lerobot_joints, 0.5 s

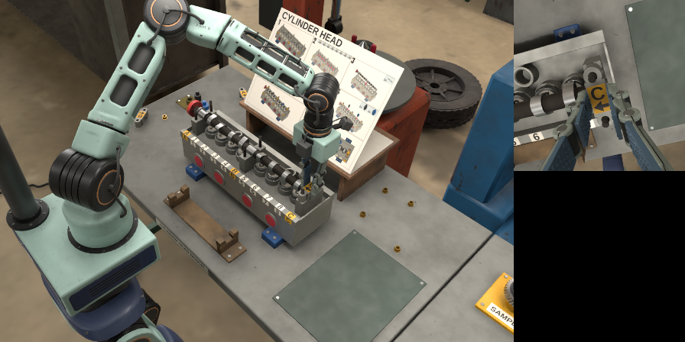R joints -24 52 -66 100 53 65 119, 500 -177 201, 0 0 -100, 3 -100 0, 21. Torso joints 427. Base. Camera -175 -737 1120, 47 53 -71, 75 -66 0
{"j1.pos": -23.6, "j2.pos": 52.1, "j3.pos": -65.6, "j4.pos": 100.2, "j5.pos": 52.8, "j6.pos": 64.7, "j7.pos": 119.0, "grip.pos": 15, "t1.pos": 427.4, "forward.pos": 0.0, "left.pos": 0.0, "turn_left.pos": 0.0}

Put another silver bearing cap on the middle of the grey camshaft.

{"j1.pos": -23.7, "j2.pos": 51.8, "j3.pos": -65.8, "j4.pos": 100.1, "j5.pos": 52.5, "j6.pos": 65.0, "j7.pos": 119.1, "grip.pos": 26, "t1.pos": 427.4, "forward.pos": 0.0, "left.pos": 0.0, "turn_left.pos": 0.0}
